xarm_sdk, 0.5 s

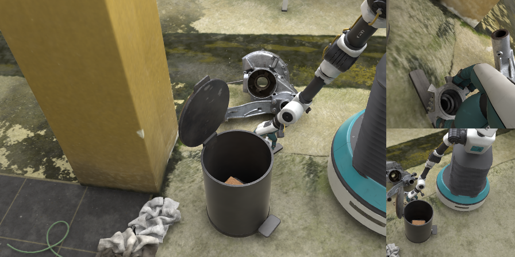R 250 -486 80, 3 9 -100, 43 -90 -7, 50, tips 15 15 124, 21 80 125, 4 79 124, -13 86 122, -28 77 110. Camera 1152 203 1441, -41 -54 -74, -73 68 -9
arm.set_servo_cartesian([250.2, -486.2, 80.1, -175.9, -3.6, 25.1])
arm.set_gripper_position(442)
arm.move_thumb(14.8, 14.6, 124.1)
arm.move_index(20.8, 79.8, 125.3)
arm.move_middle(3.9, 79.1, 124.5)
arm.move_ring(-13.0, 85.6, 121.8)
arm.move_little(-27.9, 76.6, 109.6)

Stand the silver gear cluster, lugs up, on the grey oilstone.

arm.set_servo_cartesian([249.7, -485.0, 76.8, -175.1, -3.6, 25.0])
arm.set_gripper_position(503)
arm.move_thumb(14.5, 10.0, 123.8)
arm.move_index(21.1, 83.9, 125.4)
arm.move_middle(4.3, 83.3, 124.3)
arm.move_ring(-12.7, 89.6, 121.6)
arm.move_little(-27.9, 80.7, 109.6)
